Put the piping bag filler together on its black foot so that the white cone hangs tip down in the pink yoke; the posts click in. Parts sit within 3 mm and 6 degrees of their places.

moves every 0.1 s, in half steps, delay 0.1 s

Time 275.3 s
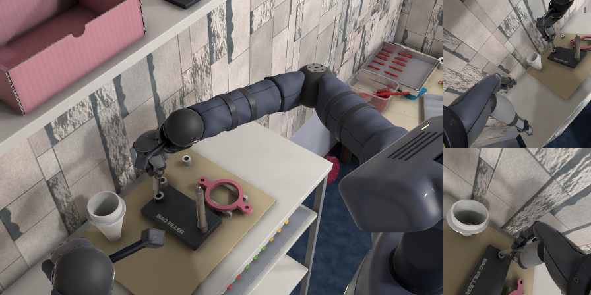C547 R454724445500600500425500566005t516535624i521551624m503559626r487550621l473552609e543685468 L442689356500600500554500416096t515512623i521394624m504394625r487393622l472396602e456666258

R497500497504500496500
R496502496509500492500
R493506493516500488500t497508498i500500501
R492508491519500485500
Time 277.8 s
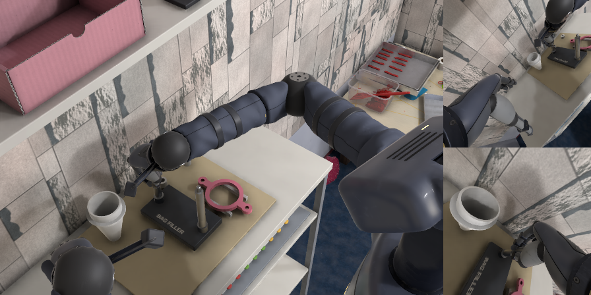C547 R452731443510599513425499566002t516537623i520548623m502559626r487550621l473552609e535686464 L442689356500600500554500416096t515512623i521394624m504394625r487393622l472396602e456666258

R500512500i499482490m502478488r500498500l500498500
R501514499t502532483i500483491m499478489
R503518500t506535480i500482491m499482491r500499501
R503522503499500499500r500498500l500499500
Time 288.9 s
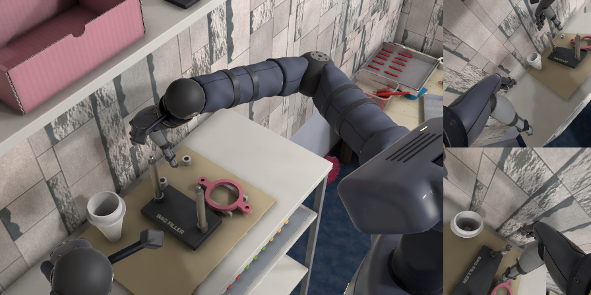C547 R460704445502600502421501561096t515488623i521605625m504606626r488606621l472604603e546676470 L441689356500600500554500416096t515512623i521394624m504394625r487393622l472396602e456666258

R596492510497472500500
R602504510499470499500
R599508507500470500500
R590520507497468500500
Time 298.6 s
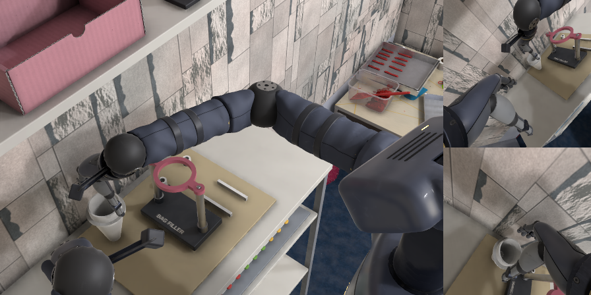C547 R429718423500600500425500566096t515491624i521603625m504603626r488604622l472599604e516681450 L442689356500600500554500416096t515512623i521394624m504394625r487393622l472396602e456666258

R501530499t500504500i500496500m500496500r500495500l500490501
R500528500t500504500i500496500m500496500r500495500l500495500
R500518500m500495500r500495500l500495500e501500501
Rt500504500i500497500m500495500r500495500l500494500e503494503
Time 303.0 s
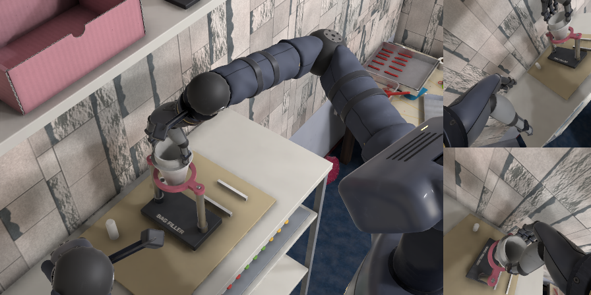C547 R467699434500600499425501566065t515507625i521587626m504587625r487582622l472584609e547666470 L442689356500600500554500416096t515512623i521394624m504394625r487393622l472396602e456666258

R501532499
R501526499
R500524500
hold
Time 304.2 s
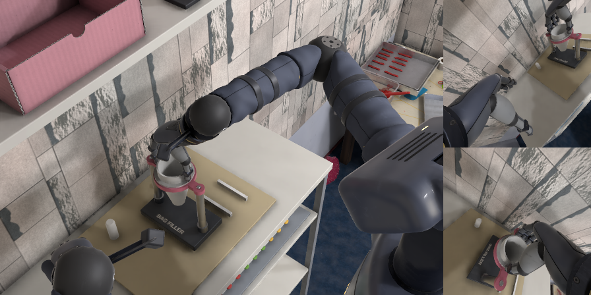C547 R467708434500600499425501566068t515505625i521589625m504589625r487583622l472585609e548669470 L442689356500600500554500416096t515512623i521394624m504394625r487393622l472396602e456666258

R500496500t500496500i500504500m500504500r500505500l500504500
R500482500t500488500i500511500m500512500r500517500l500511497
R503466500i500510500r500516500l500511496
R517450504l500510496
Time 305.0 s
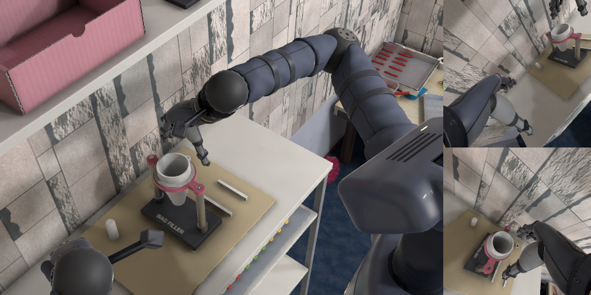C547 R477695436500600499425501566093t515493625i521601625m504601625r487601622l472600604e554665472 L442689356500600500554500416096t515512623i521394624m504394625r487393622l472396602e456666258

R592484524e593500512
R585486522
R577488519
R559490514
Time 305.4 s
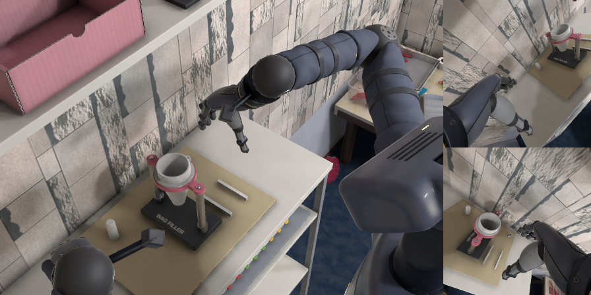C547 R499692442500600499425500566093t515493625i521601625m504601625r487601622l472601604e578666475 L442689356500600500554501416096t515512623i521394624m504394625r487393622l472396602e456666258

R538492509
R518496505
R504500502
hold
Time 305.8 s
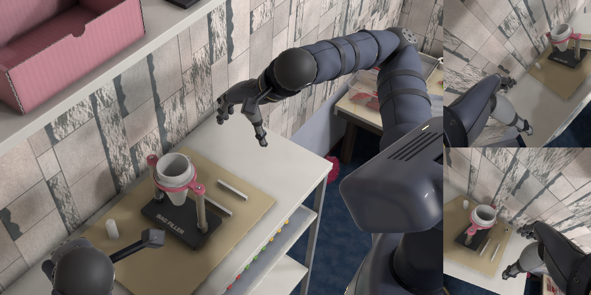C547 R504690443500600499425501566093t515493625i521601625m504601625r487601622l472601604e584667474 L442689356500600500554500416096t515512623i521394624m504394625r487393622l472396602e456666258

hold
hold
hold
hold
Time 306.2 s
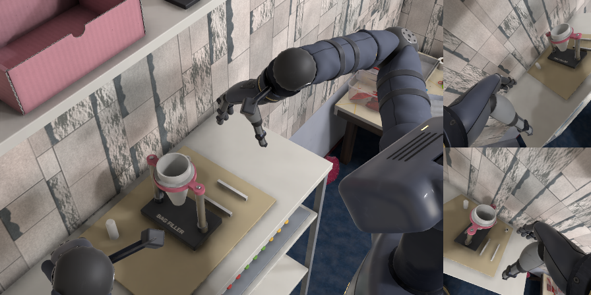C547 R504691443500600499425501566093t515493625i521601625m504601625r487601622l472601604e583667474 L442689356500600500554500416096t515512623i521394624m504394625r487393622l472396602e456666258

hold
hold
hold
hold
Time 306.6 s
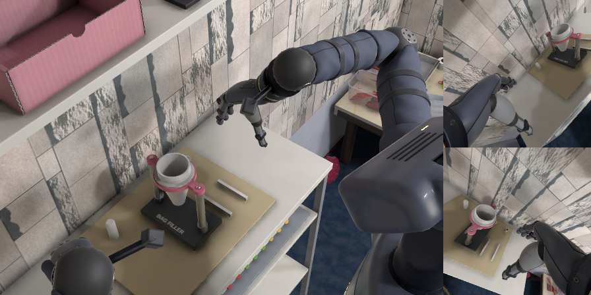C547 R504691443500600499425501566093t515493625i521601625m504601625r487601622l472601604e583667474 L442689356500600500554500416096t515512623i521394624m504394625r487393622l472396602e456666258

done
